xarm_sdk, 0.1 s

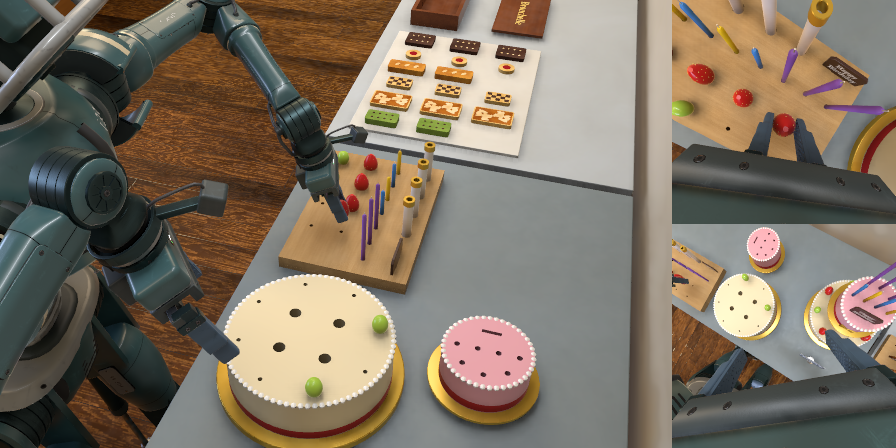R 327 -236 1250, 36 21 -91, 51 -86 0, 110. L 423 314 933, 34 4 -94, 10 -99 0, 29. Base. Camera 504 -745 1822, -6 75 -66, 100 9 0
right.set_servo_cartesian([326.5, -235.8, 1250.1, 179.8, -24.6, 30.6])
right.set_gripper_position(850)
left.set_servo_cartesian([423.3, 313.6, 933.4, -180.0, -20.2, 5.8])
left.set_gripper_position(223)
base.move(0.0, 0.0, 0.0)

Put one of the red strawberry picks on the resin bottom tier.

right.set_servo_cartesian([326.6, -235.9, 1250.0, 179.8, -24.6, 30.6])
left.set_servo_cartesian([426.8, 295.9, 977.4, -180.0, -20.2, 4.8])
left.set_gripper_position(186)
base.move(0.1, 0.0, 0.0)
